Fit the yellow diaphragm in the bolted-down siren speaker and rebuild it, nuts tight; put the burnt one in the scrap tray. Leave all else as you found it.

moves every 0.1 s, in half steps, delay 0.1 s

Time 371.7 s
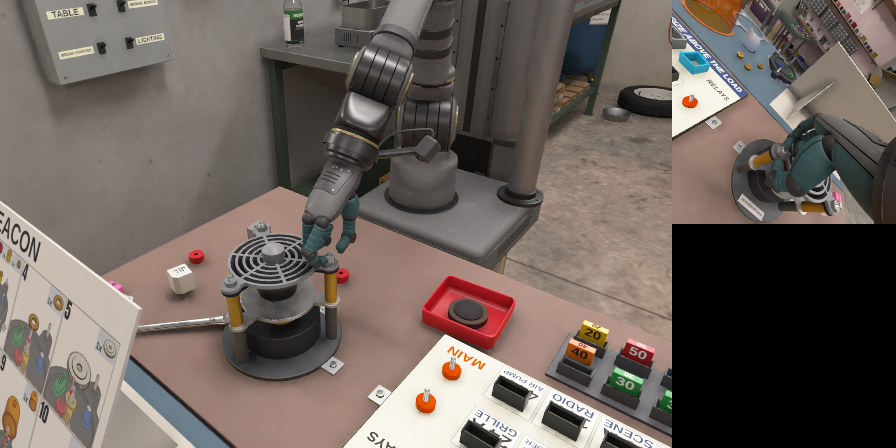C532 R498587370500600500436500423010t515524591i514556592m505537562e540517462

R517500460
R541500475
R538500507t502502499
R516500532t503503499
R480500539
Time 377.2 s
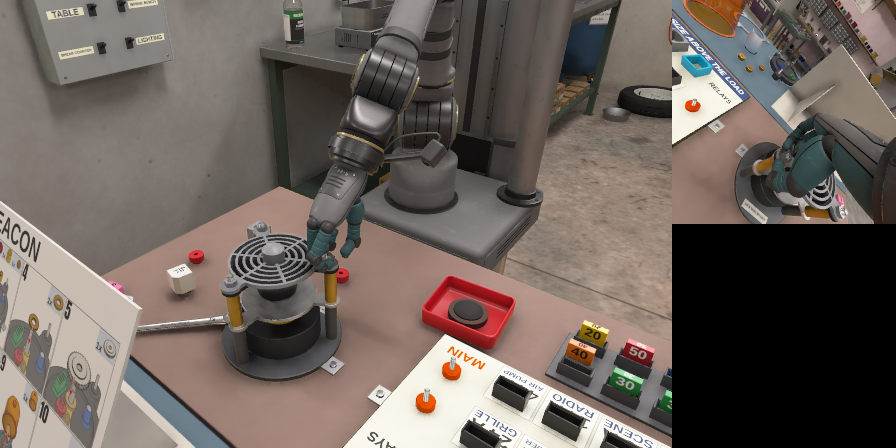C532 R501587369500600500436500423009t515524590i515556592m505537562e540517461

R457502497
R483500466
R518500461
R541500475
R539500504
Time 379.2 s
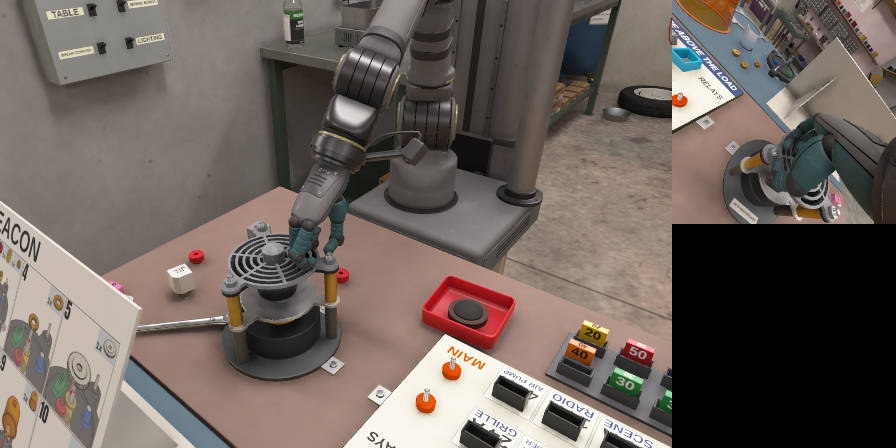C532 R496587368500600501436500423009t514524591i515554592m505537562e539517460

R540500506
R518500531t505503499
R478500540t502501500
R456498528
R465500509
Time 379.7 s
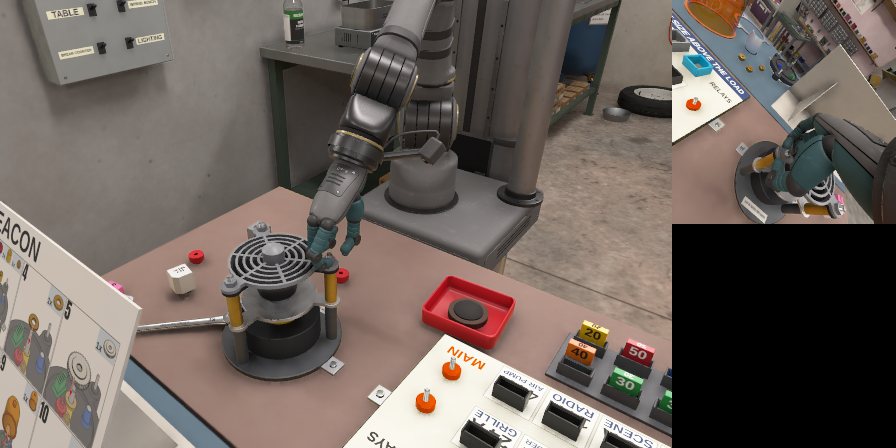C532 R500587370500600500436500423010t515525591i515557593m505537562e540517462

R494500487t499500500
R511500480
hold
hold
hold
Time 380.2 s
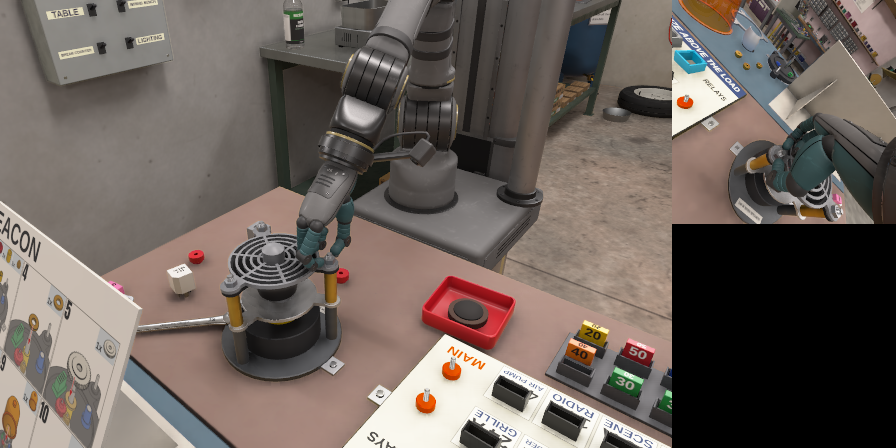C532 R498587369500600500436500423008t514525591i515554592m505537562e539517460

hold
hold
R500480500t500496500i500503500
R498460501
R487438501499496498500
R473430503499490498500
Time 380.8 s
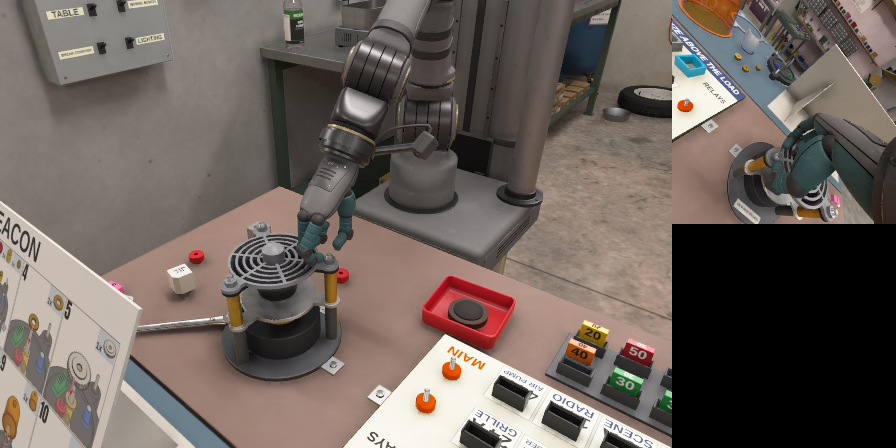C532 R498584369500600500436500423012t514522591i515557592m505537562e540517461

R447446508497476499500
R424470512497464499500
R405498514495456498500
R395516514495454498500
R390528514493452499500
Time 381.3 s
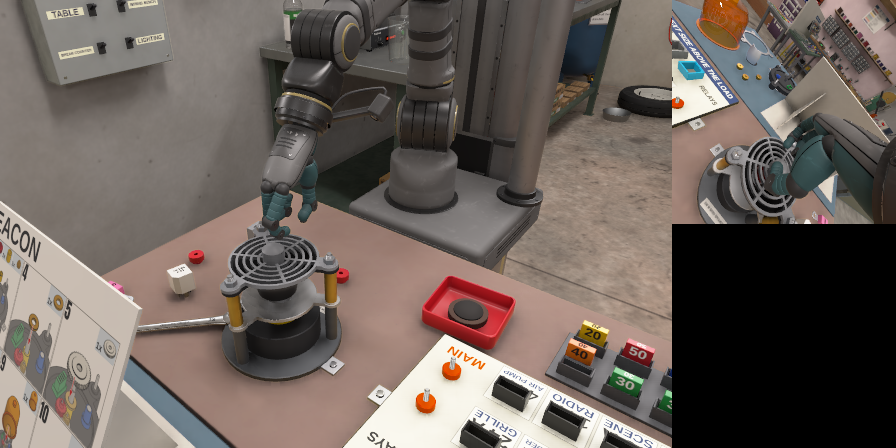C532 R487577370502600499452500412013t514521591i515557592m505537562e538517461

R390532514494450501500
R390536514491450500500e433532442
R390540514491450500500
R393554515491450500500
R396568513492452501500
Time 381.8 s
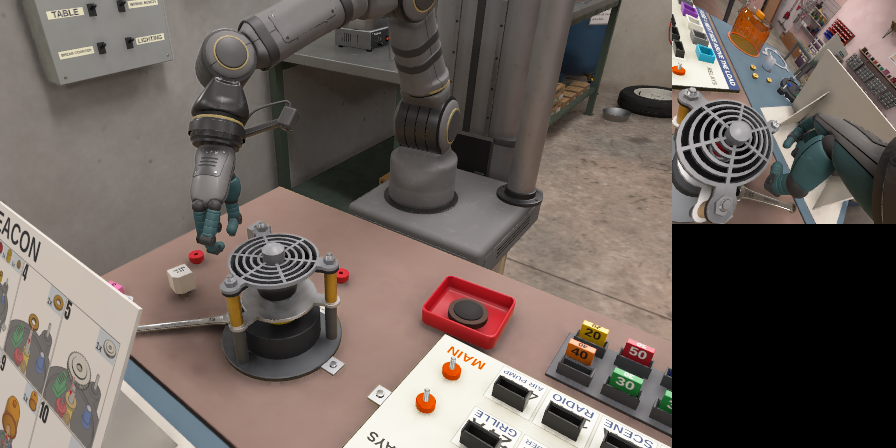C532 R466584373504600496482497402013t514521591i515557592m505537562e526522450

R409590512494458501500
R423606510494464501500
R445612509496474500500
R466606506
R482586504498492501500
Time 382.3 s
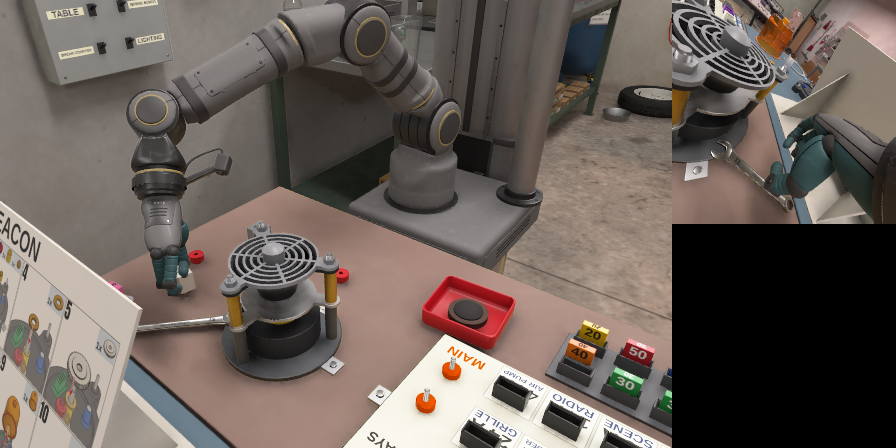C532 R450602374505600494508493401013t514521591i515557592m505537562e508535442

R492566501
R496540502
R498522501
hold
hold
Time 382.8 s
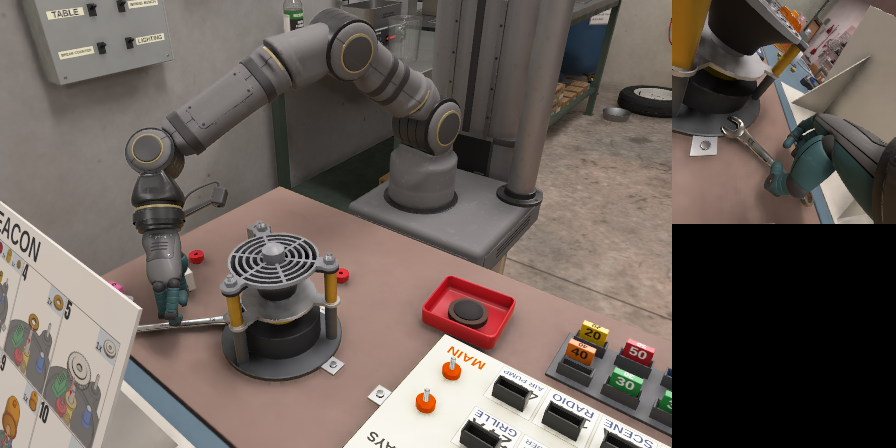C532 R448613375505600493510493401013t514521591i515557592m505537562e503540441

hold
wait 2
R487508499
R472514497
R461522496500498500500
R461524496
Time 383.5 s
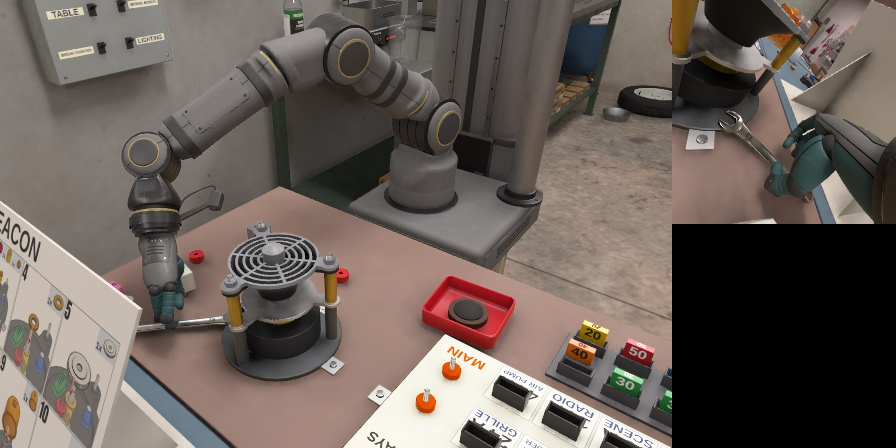C532 R446614374505600493510493401013t514521591i515557592m505537562e502542440

R470526496
R481526497
R491520500
hold
hold
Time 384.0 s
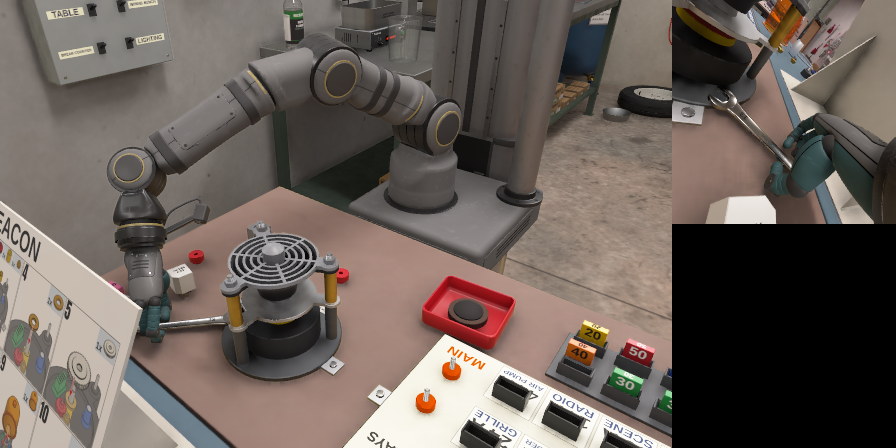C532 R441619374505600494511493401013t514521591i515557592m505537562e497548439

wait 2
Rt500505500i500495500
hold
Ri500495500
Ri501495500
Ri501495500
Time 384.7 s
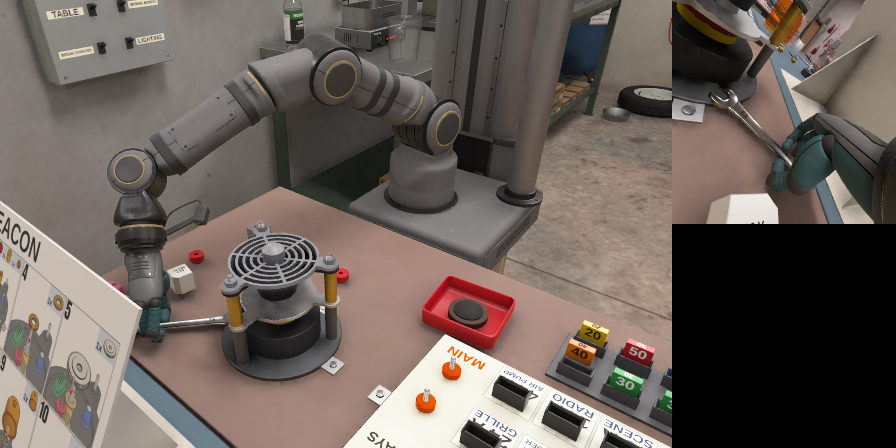C532 R441619374505600494511493401007t514525591i515553592m505537562e497549439

Rt500502500i500495500
Rt500502500i500495500
Rt501502498i501496497
Rt502511494i503488492m500500498
Rt503520487i505482485m500500497
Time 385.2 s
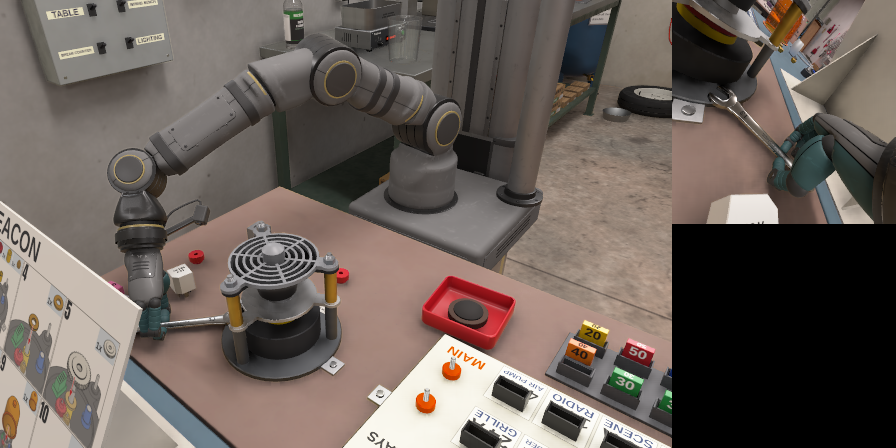C532 R441619374505600493511493401003t515526591i515548592m505537562e497549439

Rt503522486i505481485
Rt503522487i505481486m500500497
Rm500500497
hold
Rm500500497
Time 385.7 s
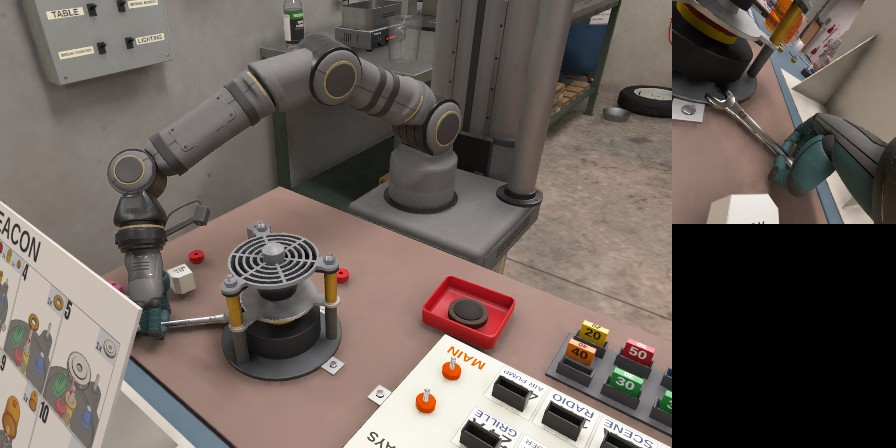C532 R441619374505600493511493401001t515528589i516547591m506537557e497549439

hold
hold
Rm499495504
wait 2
Rm500496505
Rm500497505
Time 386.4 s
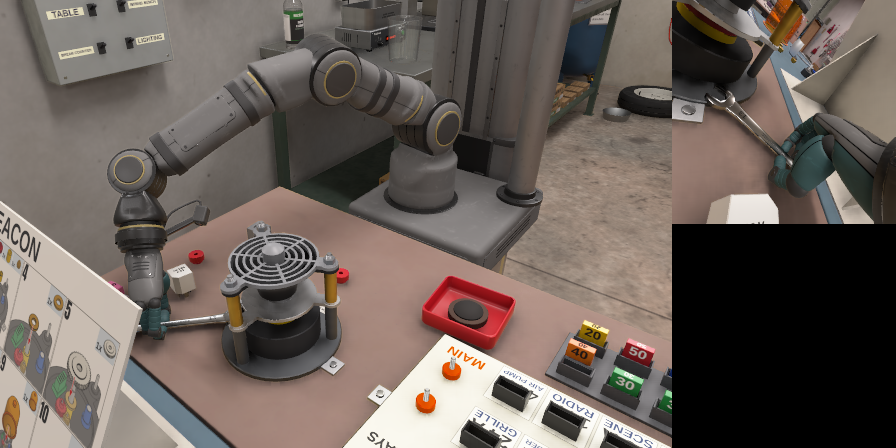C532 R441619374505600493511493401000t515528589i516547591m505532559e497549439

hold
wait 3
R500488500
R498476501
R498464501
R496458502
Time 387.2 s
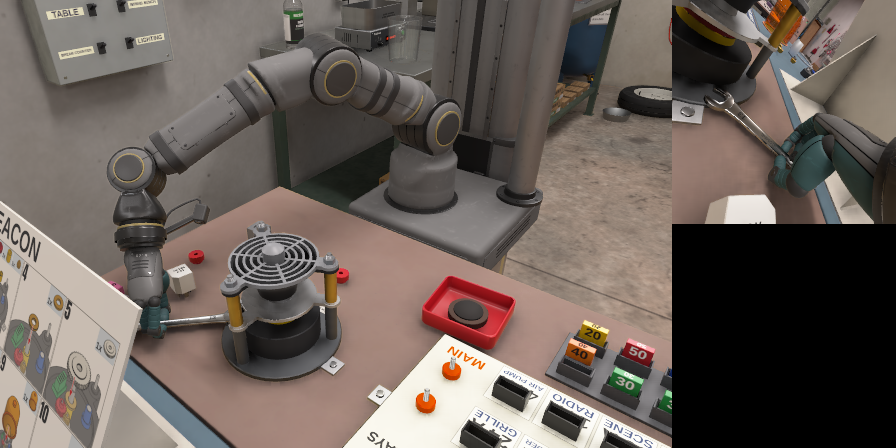C532 R441618374505600493511493401000t515528589i516547591m505529564e497548439

R495456502
R493456503
R493466503
hold
hold
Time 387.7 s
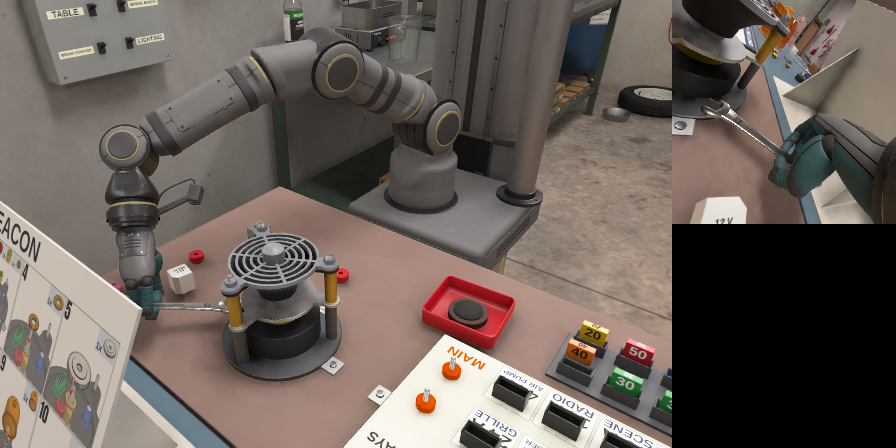C532 R440610374505600493511493401000t515529589i516547591m505529564e498546440

hold
hold
hold
Rm500499505
hold
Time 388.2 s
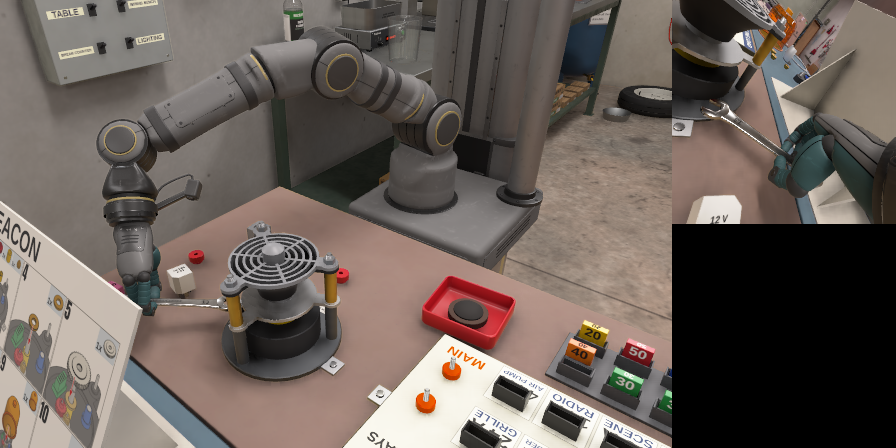C532 R440609374505600493511493401000t515529589i516547591m505529564e498546440

hold
hold
hold
hold
hold
